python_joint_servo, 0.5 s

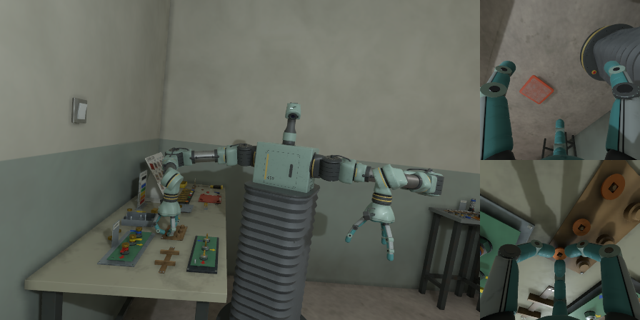R joints 72 64 -89 108 -130 94 75, 434 -364 13, 0 -1 -100, -52 85 0, 18, tips 0 -18 133, 15 8 134, -15 8 134. L joints 74 90 -69 131 -125 114 -82, 301 422 151, 0 0 -100, 7 -100 0, 142, tips 0 82 147, 71 -41 147, -71 -41 147. Torso joints 342. Base. Camera 1314 357 488, -90 -43 -11, -44 89 11
right.servo_j([1.264, 1.122, -1.546, 1.882, -2.277, 1.645, 1.305])
right.gripper.move(0.018)
right.move_thumb(0.000, -0.018, 0.133)
right.move_index(0.015, 0.008, 0.134)
right.move_middle(-0.015, 0.008, 0.134)
left.servo_j([1.295, 1.574, -1.211, 2.289, -2.174, 1.994, -1.439])
left.gripper.move(0.142)
left.move_thumb(0.000, 0.082, 0.147)
left.move_index(0.071, -0.041, 0.147)
left.move_middle(-0.071, -0.041, 0.147)
torso.move(0.342)
base.move(0.000, 0.000, 0.000)

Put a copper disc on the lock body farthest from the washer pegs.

right.servo_j([1.266, 1.123, -1.545, 1.883, -2.276, 1.647, 1.303])
right.gripper.move(0.002)
right.move_thumb(0.000, -0.015, 0.130)
right.move_index(0.009, 0.005, 0.130)
right.move_middle(-0.009, 0.005, 0.130)
